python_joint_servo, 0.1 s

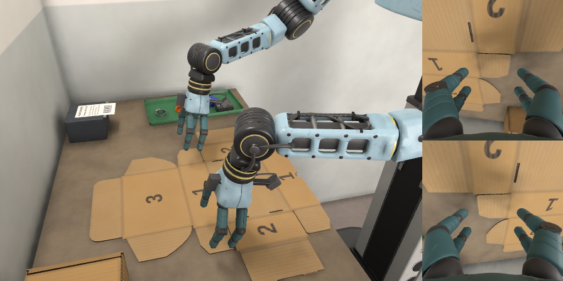R joints 29 20 -37 70 33 -69 -67, 550 -178 59, 24 12 -96, -3 99 12, 81, tips 19 -49 131, 19 48 131, -19 48 131, -19 -48 131. L joints 24 6 -24 68 17 -73 -72, 550 134 58, 24 -12 -96, 3 99 -12, 81, tips 19 49 131, 19 -48 131, -19 -48 131, -19 48 131. Torso joints 819. Base. Camera 666 579 554, -19 -81 -55, -97 23 -1
right.servo_j([0.498, 0.348, -0.642, 1.214, 0.569, -1.202, -1.167])
right.gripper.move(0.081)
right.move_thumb(0.019, -0.049, 0.131)
right.move_index(0.019, 0.048, 0.131)
right.move_middle(-0.019, 0.048, 0.131)
right.move_ring(-0.019, -0.048, 0.131)
left.servo_j([0.422, 0.106, -0.413, 1.185, 0.290, -1.270, -1.254])
left.gripper.move(0.081)
left.move_thumb(0.019, 0.049, 0.131)
left.move_index(0.019, -0.048, 0.131)
left.move_middle(-0.019, -0.048, 0.131)
left.move_ring(-0.019, 0.048, 0.131)
torso.move(0.819)
base.move(0.000, 0.000, 0.000)

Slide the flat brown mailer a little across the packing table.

right.servo_j([0.496, 0.318, -0.655, 1.138, 0.557, -1.139, -1.181])
right.move_thumb(0.019, -0.048, 0.131)
left.servo_j([0.430, 0.097, -0.415, 1.100, 0.293, -1.198, -1.273])
left.move_thumb(0.019, 0.048, 0.131)
left.move_ring(-0.019, 0.049, 0.131)
